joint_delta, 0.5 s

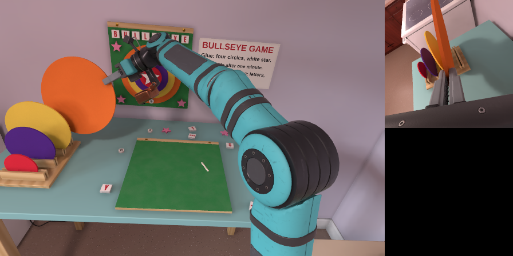R joints -42 10 80 54 68 120, 536 647 300, -22 81 -54, 97 12 -22, 4. Camera -145 188 600, 84 18 -52, 25 -96 8

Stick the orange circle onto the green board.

R619393636507593599496
